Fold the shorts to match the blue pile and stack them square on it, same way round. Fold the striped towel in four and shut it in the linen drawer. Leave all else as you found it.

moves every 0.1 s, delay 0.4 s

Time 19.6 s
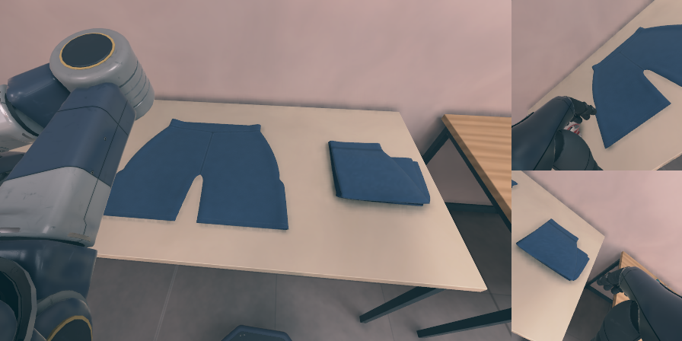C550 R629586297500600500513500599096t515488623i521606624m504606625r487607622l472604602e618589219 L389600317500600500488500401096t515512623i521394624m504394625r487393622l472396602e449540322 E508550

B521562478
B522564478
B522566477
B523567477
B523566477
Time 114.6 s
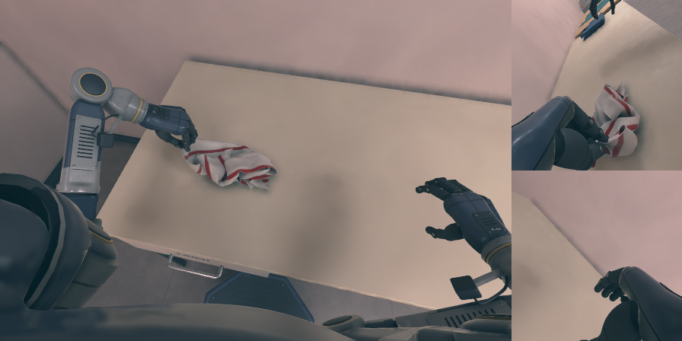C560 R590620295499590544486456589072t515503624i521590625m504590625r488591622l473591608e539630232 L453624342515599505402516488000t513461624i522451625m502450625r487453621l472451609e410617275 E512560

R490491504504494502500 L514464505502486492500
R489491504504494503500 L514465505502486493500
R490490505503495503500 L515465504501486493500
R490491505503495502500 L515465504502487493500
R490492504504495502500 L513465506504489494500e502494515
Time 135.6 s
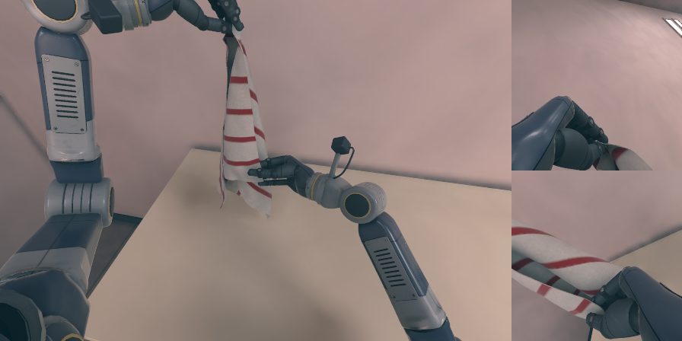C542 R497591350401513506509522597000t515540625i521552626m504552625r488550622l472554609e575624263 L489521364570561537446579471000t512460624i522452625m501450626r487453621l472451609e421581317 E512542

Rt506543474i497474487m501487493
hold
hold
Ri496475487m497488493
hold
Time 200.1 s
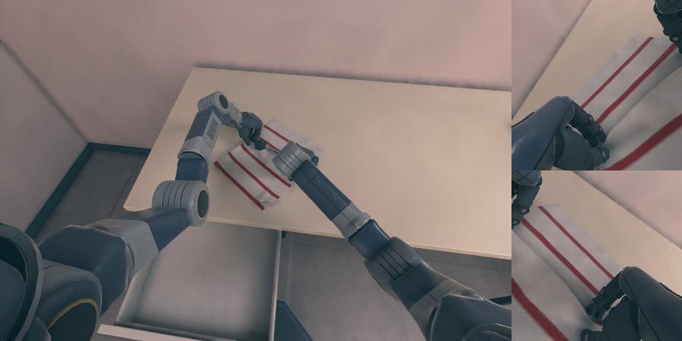C555 R530660360501600502552498585017t514517624i521548625m504550625r487547622l472549609e566620275 L494660394501600501420502440005t515467625i521448626m504447625r487453622l472448609e460608304 E508555

Rt505541482i497480489m501489495
hold
Rt505538481m500488494 Lt505460477i497523488
Rt505539481m501488494
Rt505540481
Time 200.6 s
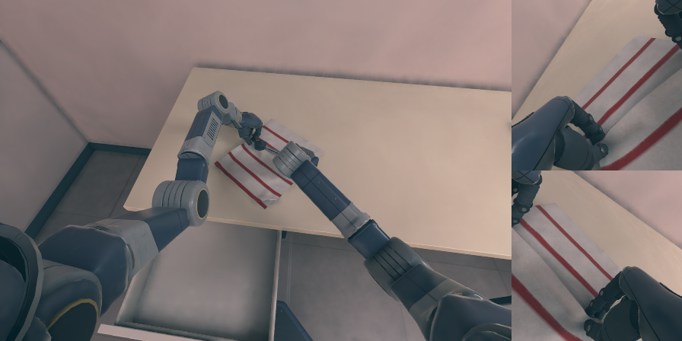C555 R530660360501600502552498585001t515531623i521546624m506548624r487547622l472549609e566620275 L494660394501600501420502440000t516463624i522448626m508448626r487453622l472451609e460608304 E508555

hold
hold
Rt505540480
hold
hold
R501503498
R501502499499500500500 L499503498
R501502499
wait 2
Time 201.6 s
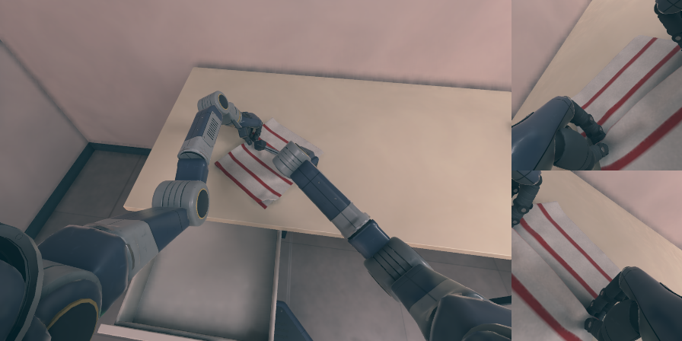C555 R530660360501600502552497585000t515531624i521546624m504547625r487547622l472549609e566620275 L494660394501600501420502440000t516463624i521448626m509448626r487453622l472451609e460608304 E508555

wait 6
R500498498 L499498498
R500494498 L499494498
R500491499 L500492498
R501490499 L500490498
R500489499 L500489498
R500489499 L500489499
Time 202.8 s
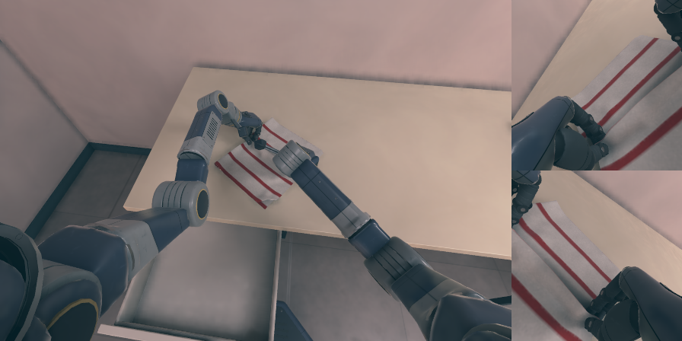C555 R530658359501600501552498585000t515533623i521547625m504547625r487547622l472549609e566619275 L494658393501600501420501440000t516463624i521448626m509448626r487453622l472451609e460608303 E508555

R500490499 L500489499
R500490499 L500488499501500500500
R500484498501500499500 L500483498501500499500
R500478498 L500479497501499498500
R501476498501499498500 L499476496502499498500
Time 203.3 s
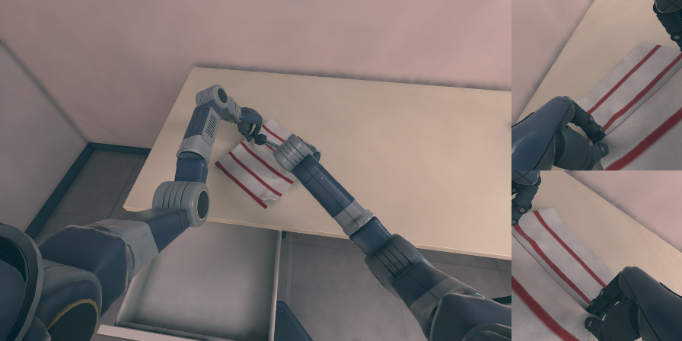C555 R530653359501600502552498585000t515533623i521547625m504547625r487547622l472549609e566619276 L494653393501600501420501440000t516463624i521448626m509448626r487453622l472451609e460608303 E508555

R501476498502499498500 L499476496502499499500
R500476498502499498500e504493508 L499476497502499499500
R501476498502499499500e504492509 L500476497
R501476498502499499500 L500476497501499498500
R501476498501499498500 L499475497502499498500
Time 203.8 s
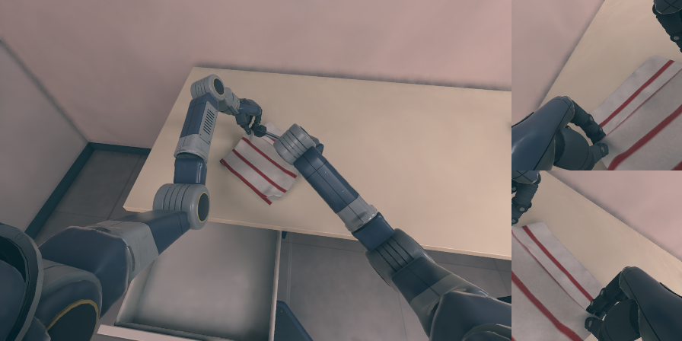C555 R531642359503600504551495586000t515533623i521547625m504547625r487547622l472549609e566617279 L494642392503600504421505439000t516463624i521448626m509449626r487453622l472451609e461609302 E508555

R500475498501499498500 L499476497502499498500
R500476498502499499500 L499477496502499498500
R502482497502497498500 L499481493502497498500
R504486496503495498500 L498486489502495498500
R504488496503494498500 L498488487502494498500
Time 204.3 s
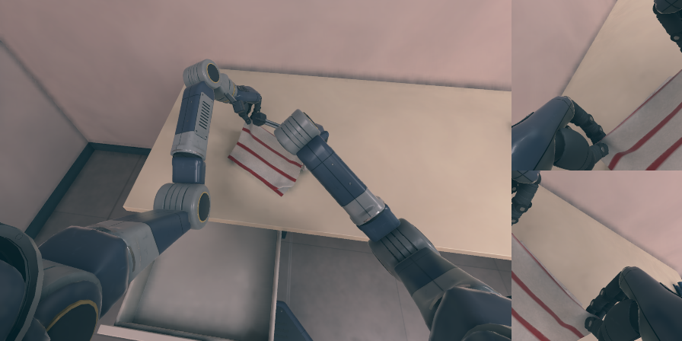C555 R531629359506600507549491587000t515533623i521547625m504547626r487547622l472549609e567613283 L493629391506600507422509438000t516463624i521448626m509448626r487453622l472451609e461609302 E508555

R504489495503494498500 L498488487503494499500
R504489495503494498500 L498488488503494499500
R504488496503494498500 L498489488503494498500
R504488496503494498500 L498489488503494498500
R503489496503494498500e509498498 L498489487502494498500
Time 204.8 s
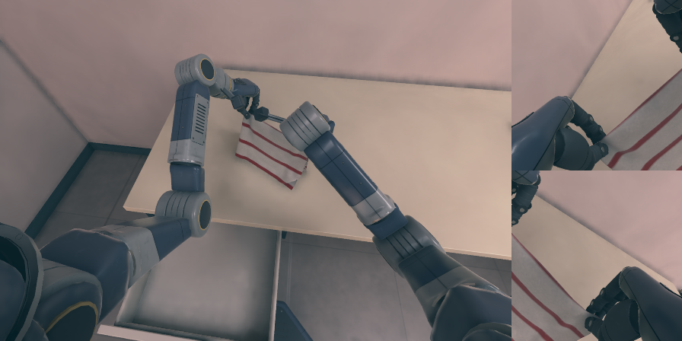C555 R533621357509599513541485590000t515533623i521547625m504547626r487547622l472549609e570613282 L493621386509599513428515432000t516463624i521448626m509448626r487453622l472451609e462613298 E508555

R504494496502493499500 L499493485502494498500
R504497497502492499500 L499497484502493499500
R504499497502492499500 L499499483502492500500
R504499497502492499500 L500499483502491500500
R504500496502491500500 L500499484502491499500
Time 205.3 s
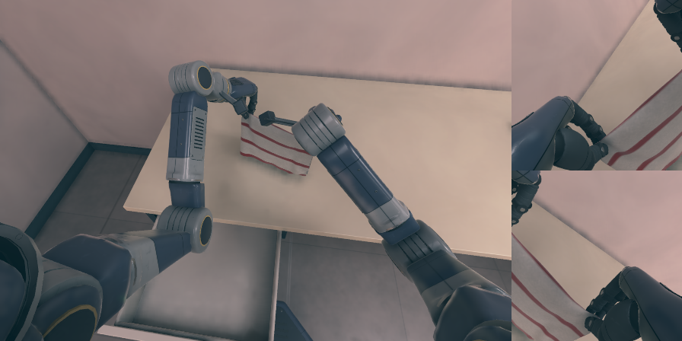C555 R535616356510598519529479593000t515533623i521548625m504547626r487547622l472549609e575613280 L492616380510598519437521425000t516463624i521448626m509448626r487453622l472451609e462618292 E508555

R504499496503491500500 L500499483502492499500
R504499497503492499500 L499500483502492499500
R503499497502492499500 L499500483502492499500
R503499497502491499500 L499499484502492500500
R504499497502491499500 L499499484502492500500
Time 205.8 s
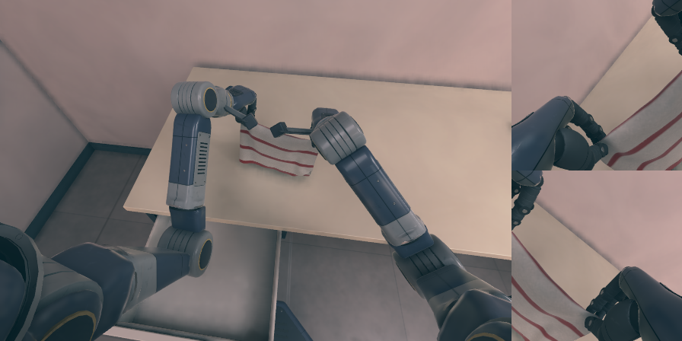C555 R537615355508597525514475596000t516533623i521548625m504547626r487547622l472549609e579616273 L491615371508597524450525417000t516463624i521448626m509448626r487453622l472451609e462623282 E508555

R505499497502492500500 L499499483502492499500
R504500496502493500500 L499499484502492499500
R502500497502495500500 L500499490502495500500
hold
hold
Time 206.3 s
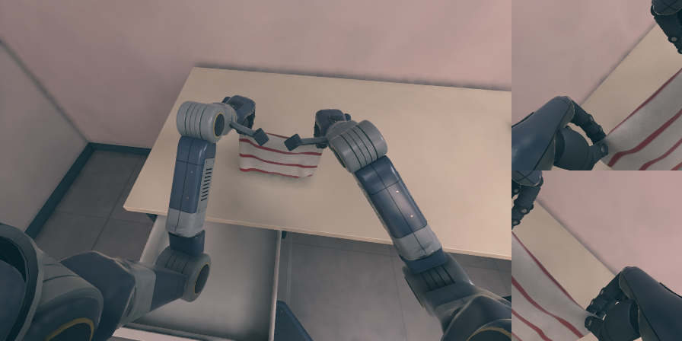C555 R539615354505596529498471596000t516534623i521548625m504547626r487547622l472549609e582618267 L491615363506596529464529411000t516463624i521448626m509448626r487453622l472451609e460628273 E508555

L499500500
hold
hold
hold
hold
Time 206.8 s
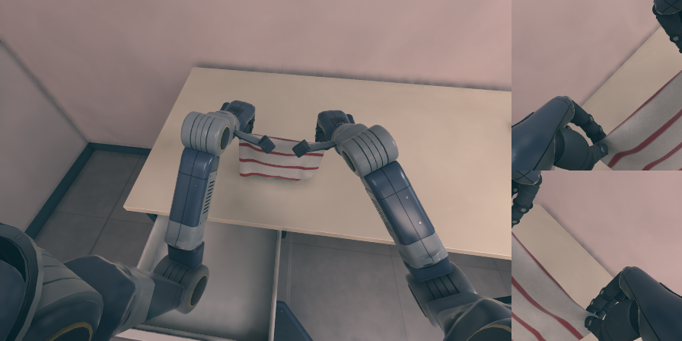C555 R540615354504595531494469595000t516534623i521548625m504547626r487547622l472549609e582619264 L491615361504595531468531410000t516463624i521448626m509448626r487453622l472451609e460628270 E508555

L499500499
R499499499500500499500
hold
L499499499
R500499499
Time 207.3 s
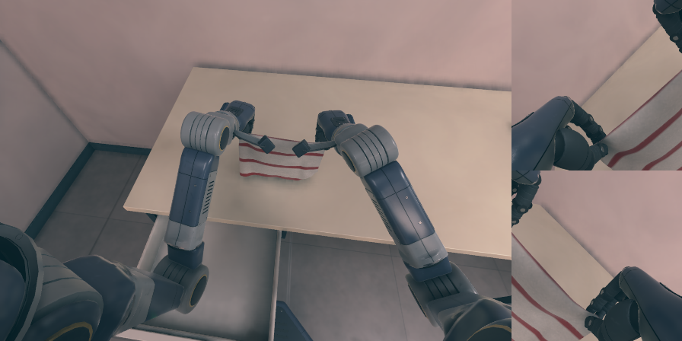C555 R540615354504595531494469595000t516534623i521548625m504547626r487547622l472549609e582619264 L491615361504595531468531410000t516463624i521448626m509448626r487453622l472451609e460628270 E508555

hold
hold
hold
hold
hold
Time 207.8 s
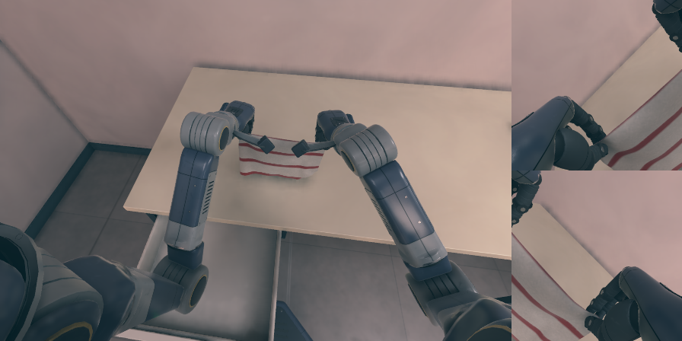C555 R540615354504595531494469595000t516534623i521548625m504547626r487547622l472549609e582619265 L491615361504595531468531410000t516463624i521448626m509448626r487453622l472451609e460628270 E508555

hold
hold
hold
hold
hold
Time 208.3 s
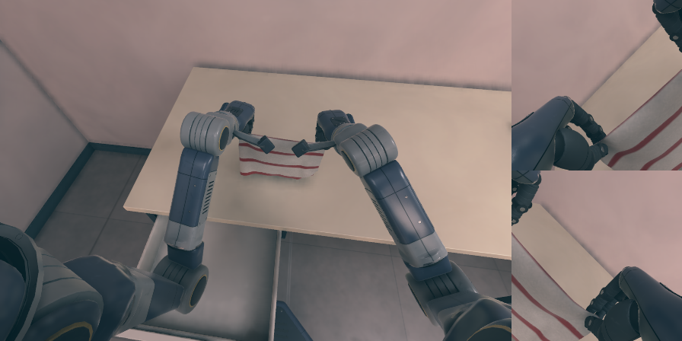C555 R540615354504595531494469595000t516534623i521548625m504547626r487547622l472549609e582619265 L491615361504595531468531410000t516463624i521448626m509448626r487453622l472451609e460628270 E508555

hold
hold
hold
hold
hold
hold
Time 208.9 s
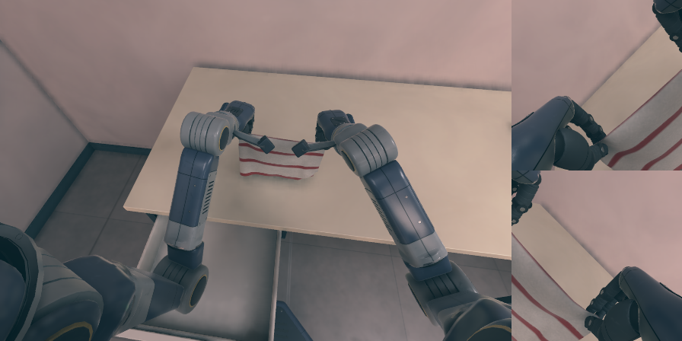C555 R540615354504595531494469595000t516534623i521548625m504547626r487547622l472549609e582619265 L491615361504595531468531410000t516463624i521448626m509448626r487453622l472451609e460628270 E508555

hold
hold
hold
hold
hold
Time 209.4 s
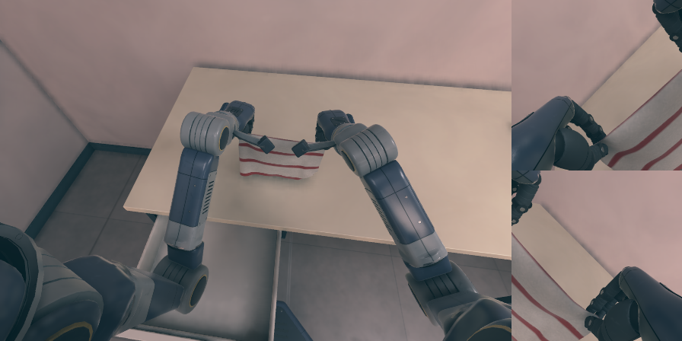C555 R540615354504595531494469595000t516534623i521548625m504547626r487547622l472549609e582619265 L491615361504595531468531410000t516463624i521448626m509448626r487453622l472451609e460628270 E508555

hold
B496504500
B487510500
B477518500
B468525499
B461531499
B455535500
B452538500
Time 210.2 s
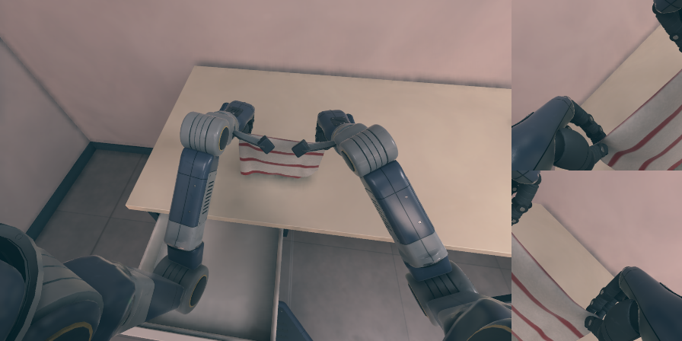C556 R539616353504595531494470595000t516534623i521548625m504547626r487547622l472549609e581619263 L490616360504595530468530410000t516463624i521448626m509448626r487453622l472451609e458628268 E508555

B451540499
B451539499
B453537499
B458533500
B464529500
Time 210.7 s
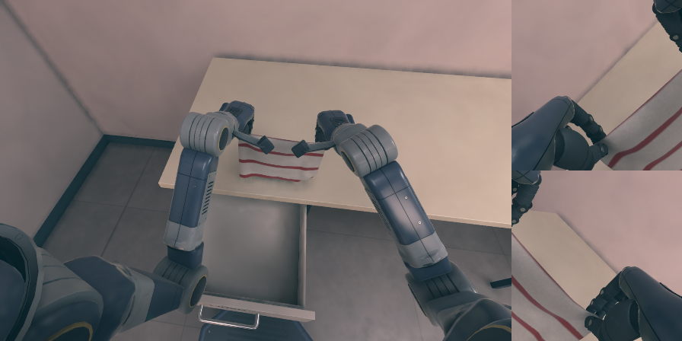C555 R540615354504595531494469595000t516534623i521548625m504547626r487547622l472549609e582619265 L491615361504595531468531410000t516463624i521448626m509448626r487453622l472451609e459628270 E508555

B472522500
B481515499
B490508499
hold
hold
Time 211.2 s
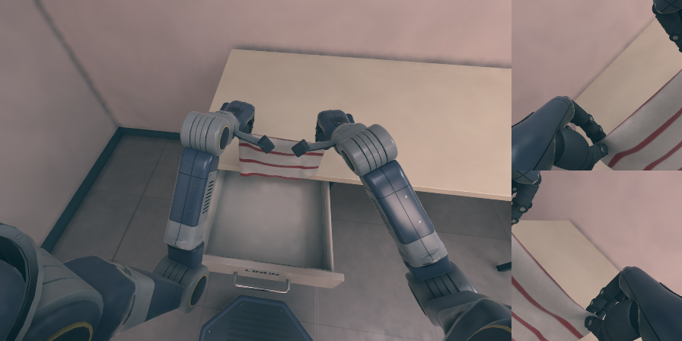C555 R540615355505595531494469595000t516534623i521548625m504547626r487547622l472549609e583619266 L491615361505595531468531410000t516463624i521448626m509448626r487453622l472451609e461628271 E508555

hold
hold
R498498497500500500500
hold
hold
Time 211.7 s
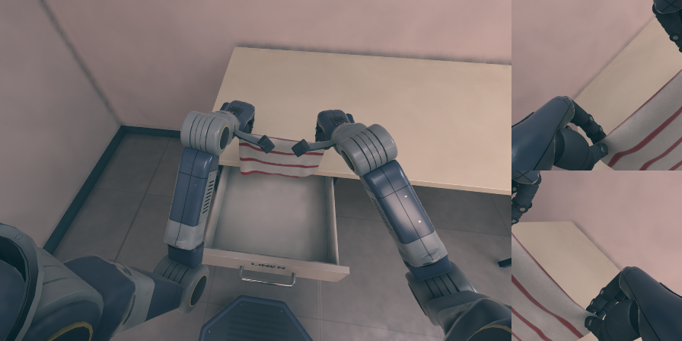C555 R540615354504595531494470595000t516534623i521548625m504547626r487547622l472549609e582619264 L491615361504595531468530410000t516463624i521448626m509448626r487453622l472451609e459628270 E508555

hold
hold
hold
hold
hold
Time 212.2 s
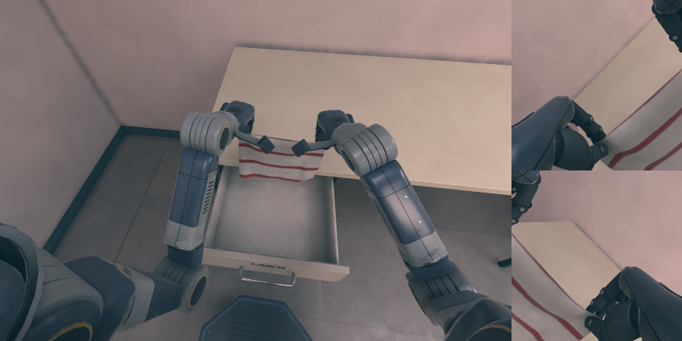C555 R540615354504595531494470595000t516534623i521548625m504547626r487547622l472549609e582619265 L491615361504595531468531410000t516463624i521448626m509448626r487453622l472451609e460628270 E508555

hold
hold
E497502
E485510
E470519
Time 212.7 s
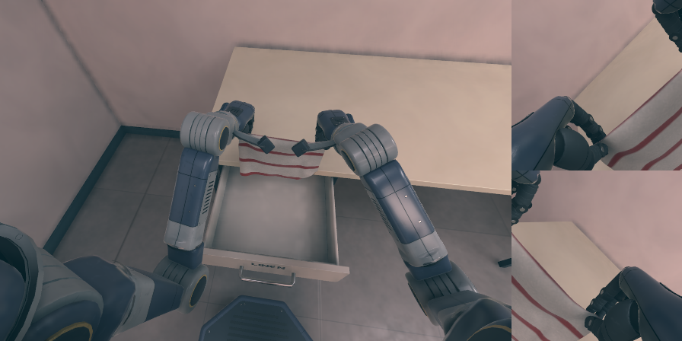C555 R540615354504595531494470595000t516534623i521548625m504547626r487547622l472549609e582619265 L491615361504595531468531410000t516463624i521448626m509448626r487453622l472451609e460628270 E508555

E466522
hold
hold
hold
hold
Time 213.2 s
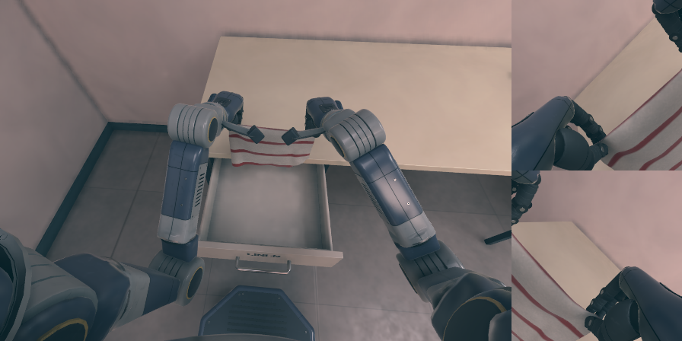C559 R528614358501595531485470594000t516534623i521548625m504547626r487547622l472549609e579618274 L479614360501595531477531408000t516463624i521448626m509448626r487453622l472451609e456627267 E502558

hold
hold
hold
hold
hold
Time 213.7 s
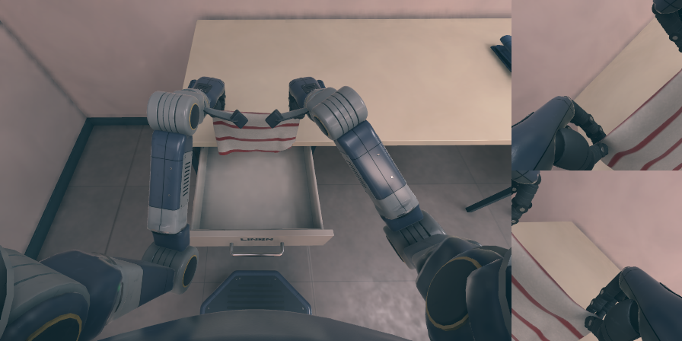C560 R523614360500595531481470593000t516534623i521548625m504547626r487547622l472549609e577618277 L473614360500595531480531407000t516463624i521448626m509448626r487453622l472451609e455627266 E500560

hold
hold
hold
hold
hold
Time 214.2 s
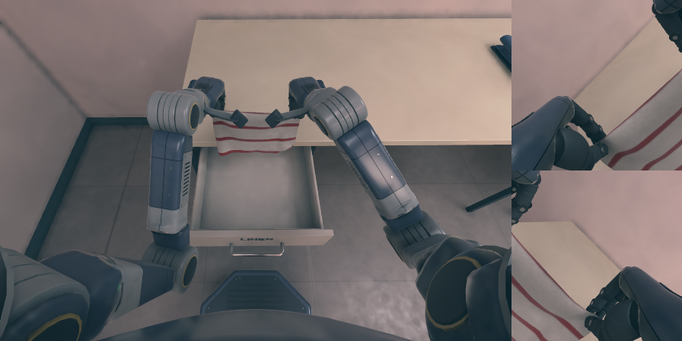C560 R523614360500595531481470593000t516534623i521548625m504547626r487547622l472549609e577618277 L473614360500595531480531407000t516463624i521448626m509448626r487453622l472451609e455627266 E500560

hold
hold
hold
hold
hold
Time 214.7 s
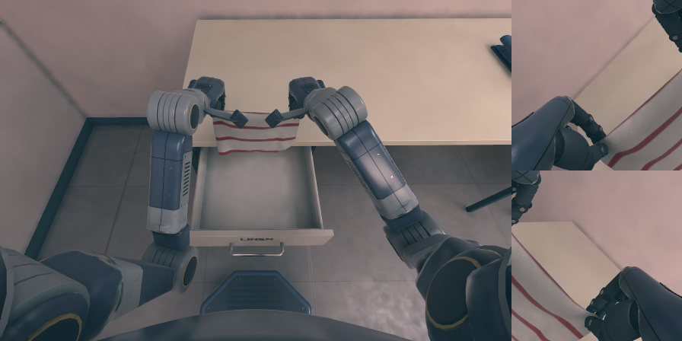C560 R523614360500595531481470593000t516534623i521548625m504547626r487547622l472549609e577618277 L473614360500595531480531407000t516463624i521448626m509448626r487453622l472451609e455627266 E500560

hold
hold
hold
hold
hold
R500507499 L500507499
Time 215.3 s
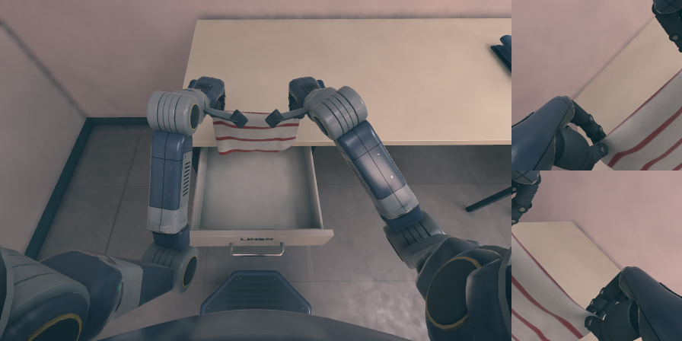C560 R523614360500595531481470593000t516534623i521548625m504547626r487547622l472549609e577618277 L473614360500595531480531407000t516463624i521448626m509448626r487453622l472451609e455627266 E500560

R500515499 L500514499
R500518500 L500518499
R500517500 L500517499
R500517500 L500517499500499500500
R500517500 L500517500
R500517501 L500518501
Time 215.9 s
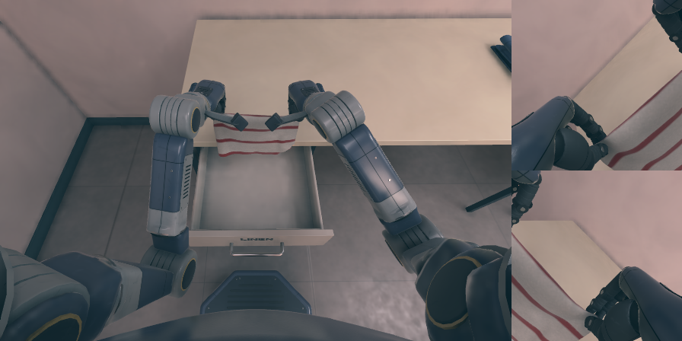C560 R523618360500595531481470593000t516534623i521548625m504547626r487547622l472549609e576620273 L473618360500595531481531407000t516463624i521448626m509448626r487453622l472451609e453628263 E500560

R500518502 L499518502
R500518503 L499518503
R500518503 L499517503
R500517503e500502495 L500517503
R500517503 L500517503
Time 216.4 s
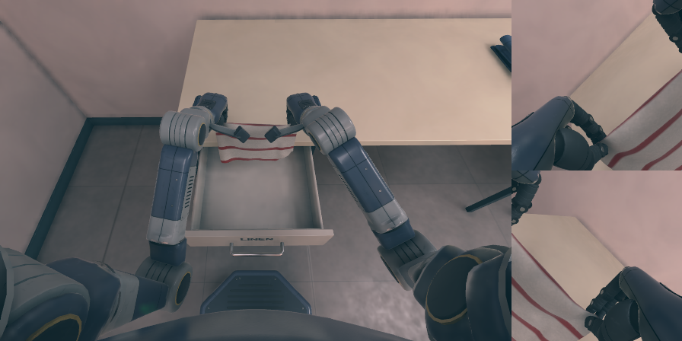C560 R523628361500595531481470593000t516534623i521548625m504547626r487547622l472549609e573623267 L474628361500595531481530407000t516463624i521448626m509448626r487453622l472451609e451629257 E500560

R500517503 L500518503
R500517502 L499518502
R500516500 L499516500
R500515498 L500514498
R500513497 L500513497
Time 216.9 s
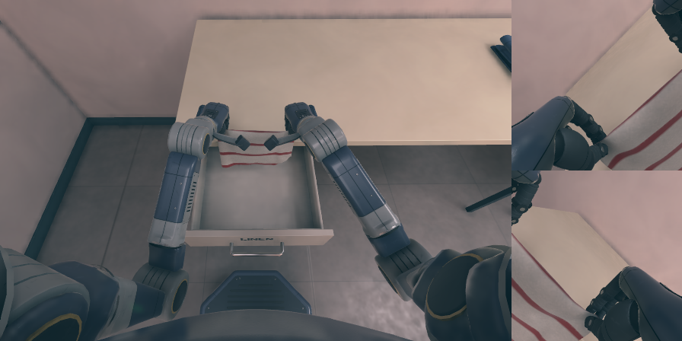C560 R523638363500595531481470593000t516534623i521548625m504547626r487547622l472549609e572625264 L474638363500595531481530407000t516463624i521448626m509448626r487453622l472451609e450630254 E500560

R500513497 L500514497
R500513497 L500513497
R500513497 L500513497
R500512493 L500512493
R500511488 L500510488
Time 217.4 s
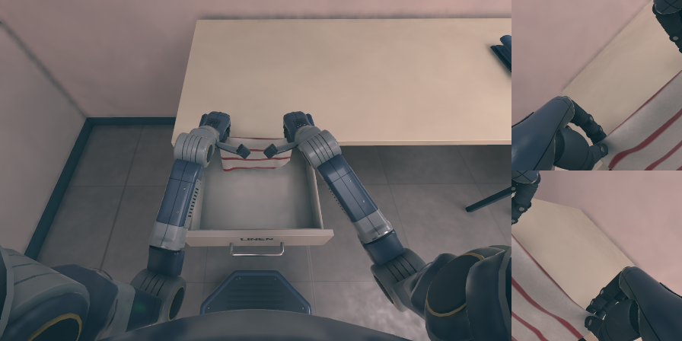C560 R523647363500595531481470593000t516534623i521548625m504547626r487547622l472549609e569627259 L473647363500595531481530407000t516463624i521448626m509448626r487453622l472451609e449630251 E500560

R500510486 L499509486
R500509486 L499510486
R500510487 L500510487
R500511487 L500510487
R500510487 L500510487
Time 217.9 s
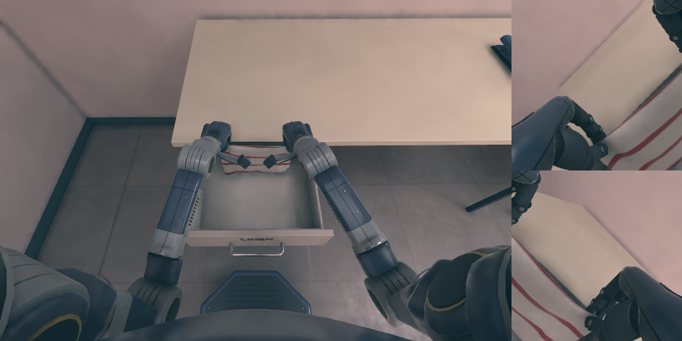C560 R523654360500595531481470593000t516534623i521548625m504547626r487547622l472549609e564629250 L474653359500595531481530407000t516463624i521448626m509448626r487453622l472451609e447631245 E500560

R499509487 L500510487
R500509487e463497478 L500510487
R500510486 L500510487
R500511486 L500512486
R500513485499499500500 L500513486499500500500
